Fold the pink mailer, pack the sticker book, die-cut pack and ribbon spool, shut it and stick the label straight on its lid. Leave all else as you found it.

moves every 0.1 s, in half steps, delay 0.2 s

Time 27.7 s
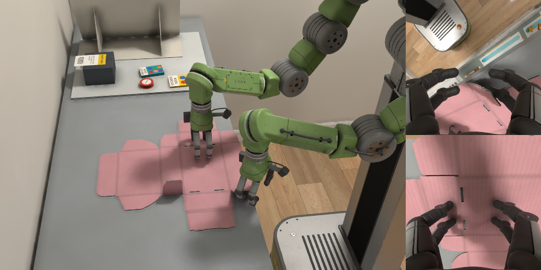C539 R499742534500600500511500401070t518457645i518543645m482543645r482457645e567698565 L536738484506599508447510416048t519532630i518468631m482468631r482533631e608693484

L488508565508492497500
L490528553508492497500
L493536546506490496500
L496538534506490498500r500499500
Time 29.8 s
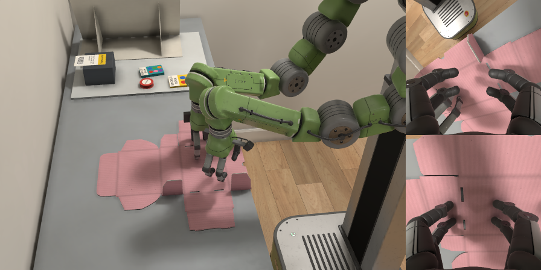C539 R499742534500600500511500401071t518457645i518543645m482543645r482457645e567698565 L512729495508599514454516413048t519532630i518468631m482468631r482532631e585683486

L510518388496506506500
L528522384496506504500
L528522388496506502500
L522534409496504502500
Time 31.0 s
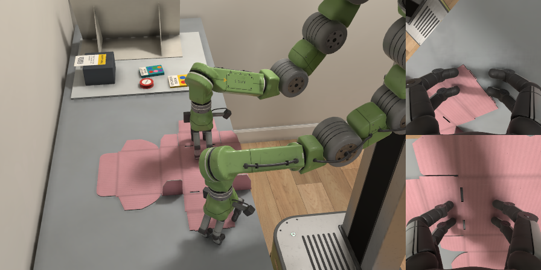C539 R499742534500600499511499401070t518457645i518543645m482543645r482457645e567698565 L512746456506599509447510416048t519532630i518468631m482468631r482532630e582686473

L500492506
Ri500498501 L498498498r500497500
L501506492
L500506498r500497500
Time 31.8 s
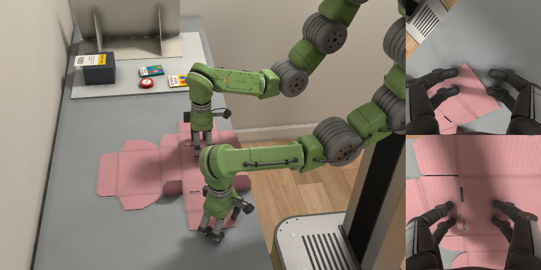C539 R499742534500600500511500401070t518457645i518543645m482543645r482457645e567698565 L512746457505600508447510416048t519532630i518468631m482468631r482533631e583687474

Ri500499500 L499460510
L499446516
L496436524r500497500
L496432536r500496499
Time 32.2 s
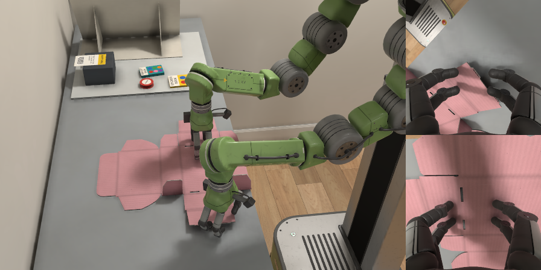C539 R499742534500600500511500401070t518457645i518543645m482543645r482457645e567698565 L512740458505600508447510416048t519532630i518468631m482468631r482534631e583685474

L495434546
L494444554
L494456562r500496499
Ri500498501 L493468574r500496499
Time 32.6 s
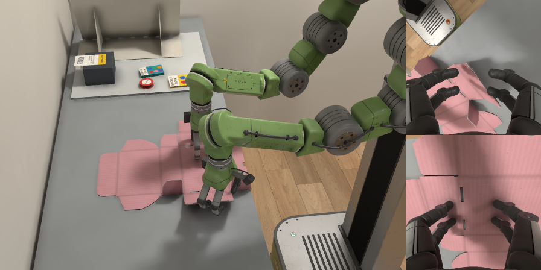C539 R499742534499600500511500401070t518457645i518543645m482543645r482457645e567698564 L512726465505600508447509415048t519532630i518468631m482468631r482533631e582680476

L492478582
Rm500500501 L492490586
Re504506502 L492498584e494490528
Rr500507500 L495506578e496490526
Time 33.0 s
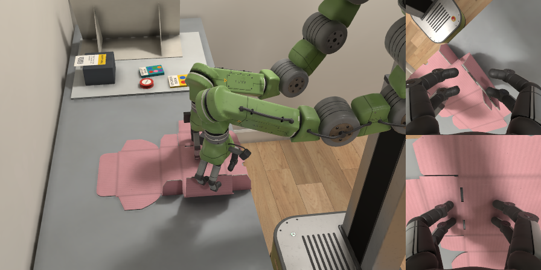C539 R499742534499600500511500401070t518457645i518543645m482543645r482457645e567698564 L510720480505600508447510416048t519532630i518468631m482468631r482531630e581676481

Rm500499500 L495510570
Ri500498501 L495508546r500500501
Rr500507500 L499504518
L504484474i500502499
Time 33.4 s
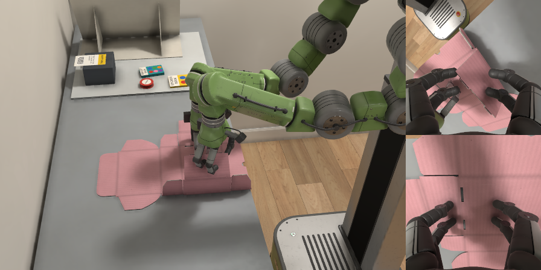C539 R499742534499600499511500401071t518457645i518543645m482543645r482457645e567699565 L509721495505600508447510416050t519532630i518467631m482468631r482530629e580675486

L506464438i500503499r500501502
Re506504502 L507454426i500502499e502454474
R504512500 L502458444500498498500t500498501i500503500m500503500e499456480
R504496502 L482484499498486500500i500503499m500503499r500496499e482484501
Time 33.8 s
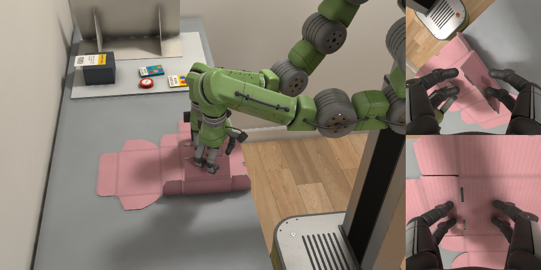C539 R499742534500600499511499401071t518457645i518543645m482543645r482457645e567699565 L509716489505599509447510416048t519532630i518468630m482468631r482531631e581673485

R500476506500504500500t500503497i500497497m500497497r500505497 L463516550494474502500t500495499i500508497m500509497r500490496
R483454515498516502500t500505500i500494500m500494500r500503500 L466558560492466501500t500488495i500518493m500518492r500480492
R466446524496530502500t500511499i500486498m500486498r500509498 L481584543494464502500t500494500i500503501m500504501r500497501
R450464531494536502500t500501497i500500497m500500497r500497497 L494600524496462502500t500500501i500499502m500500502r500501502
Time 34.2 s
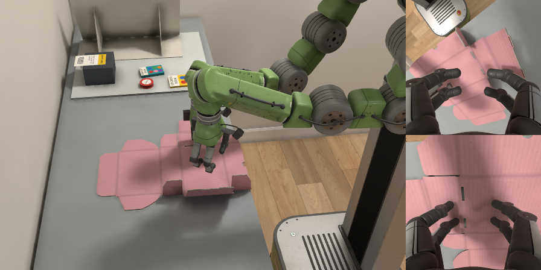C539 R498739534500600499509499400066t518458644i518540644m482541644r482464644e567698565 L504716490504600507458508410039t519528630i518474629m482474629r482525629e578670485

R437488536494536502500t500501498i500500499m500499499r500499499 L499600514496462504500t500499501i500501502m500502502r500499502
R429504539496536502500t500507497i500490497m500490497r500510497 L502586506494464504500t500502501i500501502m500501502r500500502
R427506541496538502500t500500496i500501494m500500494r500499494 L502568502494464504500t500495500i500503501m500504501r500497501
R427508541494538502500t500500494i500502493m500502493 L502548500494464504500t500497500i500501500m500502500r500498500
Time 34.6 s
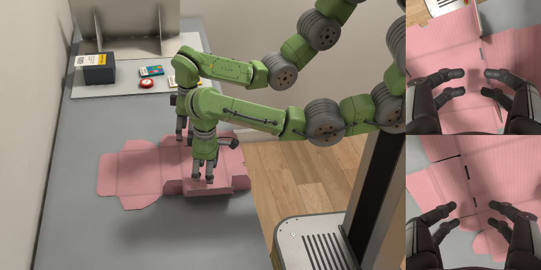C539 R486734541499600496484496401057t518463642i518536643m482536642r482465642e559693566 L502736495503600504484504401029t519523630i518479629m482480629r482520629e577682487

R431508541494536504500i500506494m500505494r500494494 L504534500494466504500t500492498i500509496m500509496r500491496
R439506536494536504500t500500496i500500493m500500493r500500493 L504530500496478502500t500497500i500502500m500501500r500499500
R450504529494534504500 L504532500t500497499i500506498m500506498r500495498
R471502518496522504500i500498496 L504524500t500501502i500497502m500496502r500504502
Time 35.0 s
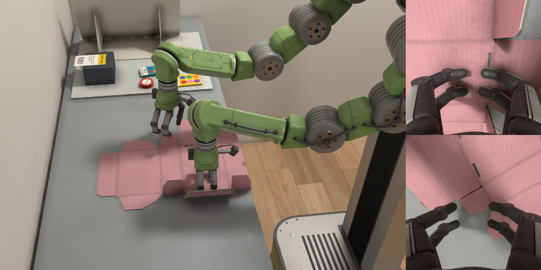C539 R471736549497600493458492409054t518465636i518534636m482534635r482466635e549686569 L502746495500600500508500400018t519518629i518484628m482485628r482515628e579688488

R489502507500508502500t500503496i500499500m500499500r500501500 Lt500502503i500497503m500495503r500504503
Rt500504500i500494498m500494498r500506498 Lt500502504i500495504m500494504r500505504
Rt500501500i500500499m500501500r500500499 Li500495504m500493504r500506504
R500502498t500501500i500499499m500500499r500501499 Lt499503505i500494505m500493505r500506505
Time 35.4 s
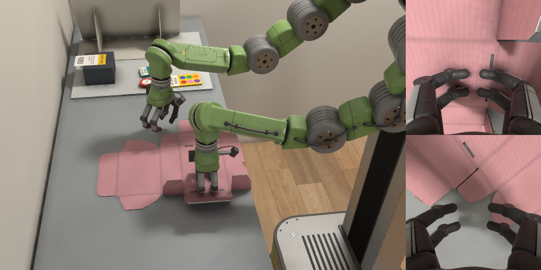C539 R466736552494599491447490416049t518467632i518532631m482532631r482468631e545681571 L502747495499600499510499401016t519517628i518485628m482486628r482515628e579689489

Rt500500498i500503501m500503501r500497501 Lm500492505r500507505
R498502498t500500498 Lt499504505i500493505m500492505r500508505
Rt500500498i500502500 Lt499504505i500492505m500492505r500508505
R498502498 Lt500505505i500492506m500491505r500508505
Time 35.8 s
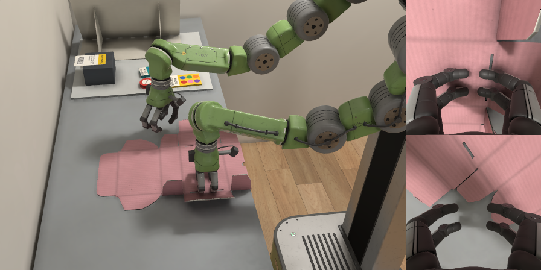C539 R466736552494599491447490416047t518468632i518531631m482531631r482469630e544681571 L502746495499600499510499401016t518516629i518485629m482484629r482515629e579689489

Li500492506r500508505
Lt500505505i500491505m500491505r500508504
Lt500505505i500491505r500508504
R498508500 Lt500506505m500492505r500508504
R500522500 Li500490505
R500534498 Lt500506505r500508504
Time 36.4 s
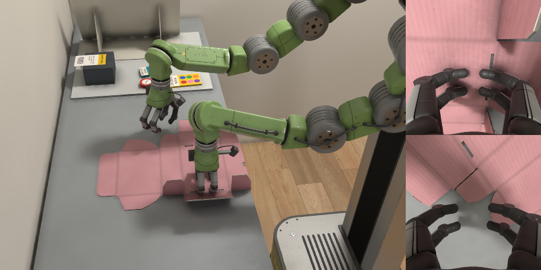C539 R466737552494599491447490416048t518468631i518532630m482532631r482468631e544681571 L502746495499600500510500401017t518517630i518484630m482482630r482517630e578689489

R500538498
R498532494 Lt500506505i500491505m500492505
R499526488e500508496 Lt500507505r500506504
R501516484 Le504508498
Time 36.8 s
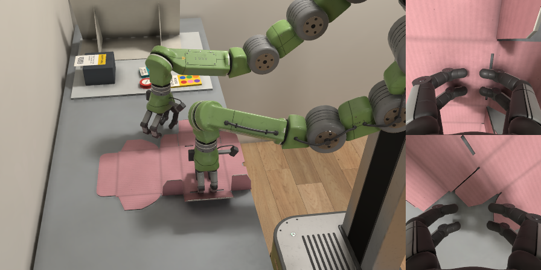C539 R466743552495599491447490416048t518468631i518532630m482532631r482468631e544681571 L502746495499600500510500401019t518517630i518482630m482482630r482519630e578689489

R501508484 Li500491505
R501498486
R503494488 Lr500505504
R502494494t500504499 Lr500504504
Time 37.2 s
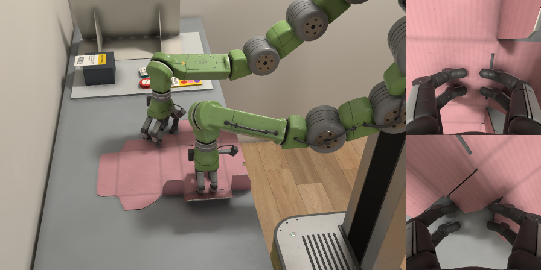C539 R466746550494599492447490416050t518466631i518532630m482532631r482468631e544682570 L502746495499600500510500401020t518517631i518482631m482482631r482520631e578689489

R500504502t500505499
R500510502t500506499 Lt500507504
R501506492500502500500 Li500492505r500503504
R501498488t500504499
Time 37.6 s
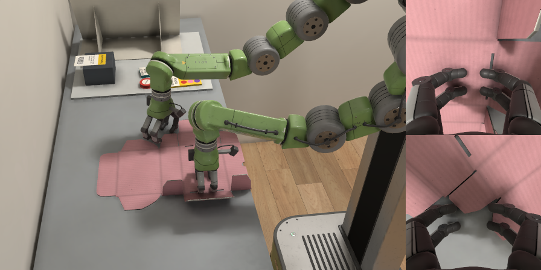C539 R466746550494599491447490416050t518466631i518532630m482532631r482468631e545682570 L502746495499600499510500401021t518518631i518482631m482482631r482520631e578689489

R501492488 Lm500493504
R501484488t501506498 Lr500503503
R501476486
R503472482t501507498 Lr500502503
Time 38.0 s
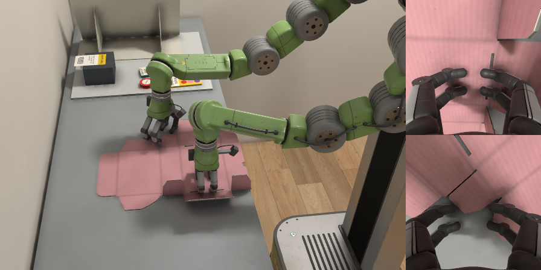C539 R466745549494599492447490416051t518465632i518532630m482532631r482468631e545682570 L502746495499600499511499401021t518518631i518481631m482481631r482520631e578689489

R503470478
R504472472t500508497 Lm500494504
R504474468t500508498 Lr500501503
R499492488t500508499 Li500493505
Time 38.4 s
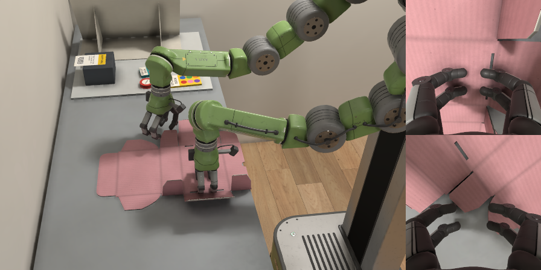C539 R466740548494599492448490415051t519465631i518532630m482532631r482468631e544681569 L502746495499600499511499401021t518519631i518482631m482481631r482520631e578689489

R488524525t500508500 Lt500505503m500494503r500501502
R483548539 Lr500501502
R486556523t499502501 Lr500501502
R492542495t499496501 Li500494504m500495503
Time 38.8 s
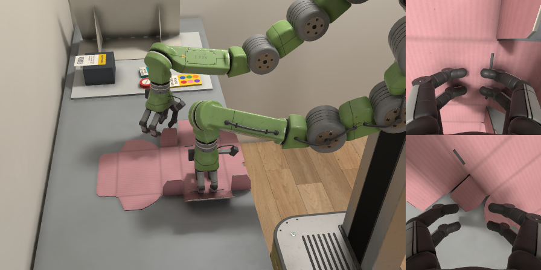C539 R465738548494599492447490416045t519471629i518532630m482532631r482468631e543680569 L502746495499600500511500401022t518519631i518481631m482481631r482519631e578689489

R497520478t500494501 Lr500500502
R502504468t500494501
R504502466t500496501 Lm500496503
R506486472t500497501 Lt500504503
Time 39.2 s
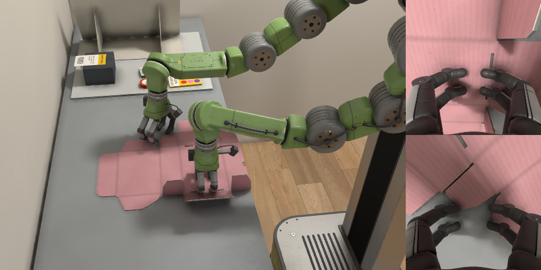C539 R463746549494599491447490416046t518471630i518532630m482532631r482468631e542678569 L502746495499600500511500401022t518519631i518481631m482481631r482519631e578689488

R507460478 Lm500496502r500500501
R512442467498492502500t500500501 Li500495504
R518440439496478502500t500501500 Lr500499501
R521462423494466502500t500502500 Lm500497502
